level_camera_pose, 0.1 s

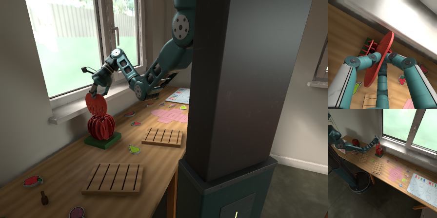R -358 306 923, -47 86 20, 40 0 92, 0, tips 0 -11 152, 6 3 151, -6 3 151. Base. Camera 1353, 0 38 92, 100 -1 0
R411577481453586520540500592000t500500500i500500500m500500500 B500500500

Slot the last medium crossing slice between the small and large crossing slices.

R411579481451585520540501592023t500526483i476479477m519482483
